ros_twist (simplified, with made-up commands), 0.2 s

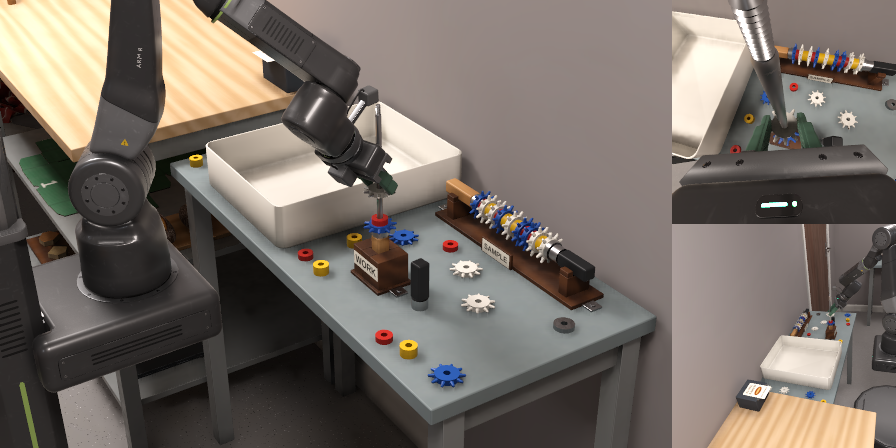R 455 -156 186, 63 19 -75, 30 -95 1, 36. Base. Camera -380 -1478 979, 43 76 -49, 86 -51 -4

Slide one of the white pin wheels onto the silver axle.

twist: {linear: {x: 0.003, y: -0.001, z: -0.136}, angular: {x: 0.00, y: 0.00, z: 0.00}}
gripper: {position: 0.027}
cmd_vel: {linear: {x: 0.000, y: 0.000}, angular: {z: 0.00}}
